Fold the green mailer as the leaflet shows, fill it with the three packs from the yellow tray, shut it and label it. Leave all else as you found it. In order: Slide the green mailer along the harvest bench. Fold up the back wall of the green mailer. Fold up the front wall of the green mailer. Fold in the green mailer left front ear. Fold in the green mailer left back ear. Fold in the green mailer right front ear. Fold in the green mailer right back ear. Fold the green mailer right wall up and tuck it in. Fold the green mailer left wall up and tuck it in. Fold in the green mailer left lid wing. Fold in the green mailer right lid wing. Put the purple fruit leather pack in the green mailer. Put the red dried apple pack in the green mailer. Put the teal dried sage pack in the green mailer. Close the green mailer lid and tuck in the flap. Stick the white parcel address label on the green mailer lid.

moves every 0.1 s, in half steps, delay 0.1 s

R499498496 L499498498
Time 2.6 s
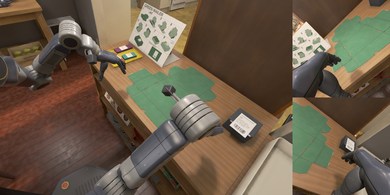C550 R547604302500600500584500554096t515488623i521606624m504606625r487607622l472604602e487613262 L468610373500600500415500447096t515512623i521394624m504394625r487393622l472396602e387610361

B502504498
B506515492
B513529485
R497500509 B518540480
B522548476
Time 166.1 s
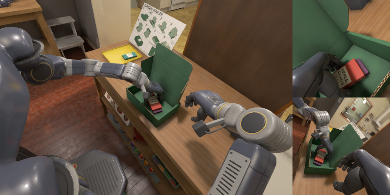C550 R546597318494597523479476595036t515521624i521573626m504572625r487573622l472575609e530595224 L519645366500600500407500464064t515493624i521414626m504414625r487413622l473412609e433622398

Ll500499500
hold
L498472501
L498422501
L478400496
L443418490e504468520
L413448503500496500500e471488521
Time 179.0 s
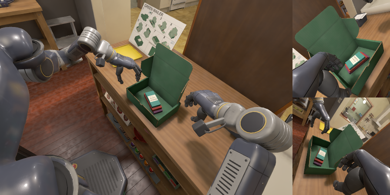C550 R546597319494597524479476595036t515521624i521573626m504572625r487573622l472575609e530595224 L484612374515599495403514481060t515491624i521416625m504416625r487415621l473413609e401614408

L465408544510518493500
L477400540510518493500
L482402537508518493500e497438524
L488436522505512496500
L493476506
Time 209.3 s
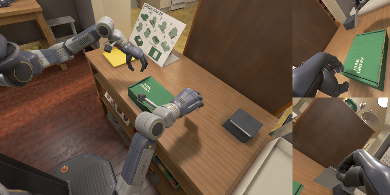C550 R546605341556571544555429544000t515544623i522554625m504555625r488552620l472553609e491635247 L496615398514599498402514513037t515479624i521427625m504426625r488425622l473423609e397607405

R411500579500496500500e498492563 L500496515
R410498577500496500500e499488567 L499498496
R417498571e497486566
R448500543t502511496m500495497e497490540
R483498513
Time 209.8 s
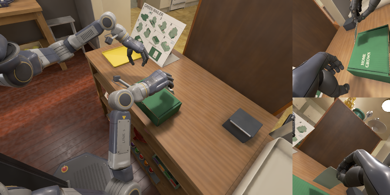C550 R522605363555571545554429546000t515544623i522554625m504555625r488552620l472553609e490633263 L496614403514599497402514517039t515480624i521426625m504426625r488425622l473423609e397606405

hold
hold
hold
hold
R499500496
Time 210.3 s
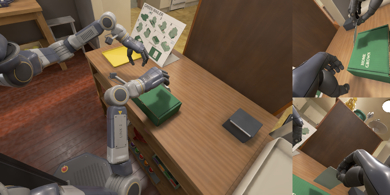C550 R522605363554571545554429546000t515544623i522554625m504555624r488552620l472553609e490632263 L496614403514599498402514517039t515480624i521426625m504426625r488425622l473423609e397606405

hold
hold
hold
R496524495
R491548492502500499500
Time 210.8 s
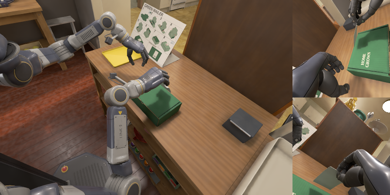C550 R522605363554571545554429546000t515544623i522554625m504555624r488552620l472553609e489634262 L496614403514599498402514517039t515480624i521426625m504426625r488425622l473423609e397606405

R483552486
R480542481
R480540481t503511496
R480540481 L506500492
R480538483 L534510461502500506500
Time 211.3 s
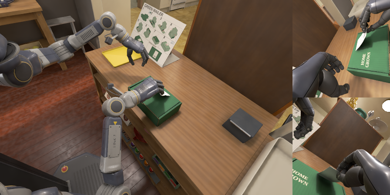C550 R518618359555570546554429545000t515543624i522553624m504555624r488552620l472553609e479642255 L496614403514599498402514517039t515480624i521426625m504426625r488425622l473423609e398606405

R483536486 L566518428501502512500
R490536486e478514482 L582522411502502514500
R492532488e482510482 L582524411504500513500
R494518493 L580522412504500513500
L577522415501500512500
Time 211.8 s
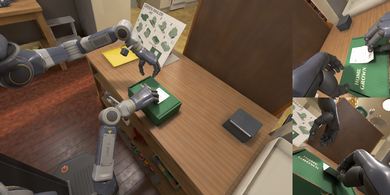C550 R514628356555570546554429545000t516543624i522553624m504555624r488553620l472553609e473646250 L517621381501600500402501518039t515480624i521426625m504426625r488425622l473423609e421600402

L567528424501500510500e582480465
L555534440502500508500e563488467
L530540466e533504478
L507538488
L498522499
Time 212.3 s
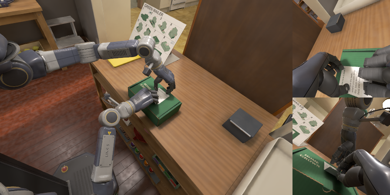C550 R514628356554570546554429545000t516543624i522553624m504555624r488553620l472553609e473646250 L529630368494600501402494518039t515480624i521426625m504426625r488425622l473423609e434599396

hold
hold
L498500499
L498502499
L498506499501498502500i500499501m499499501
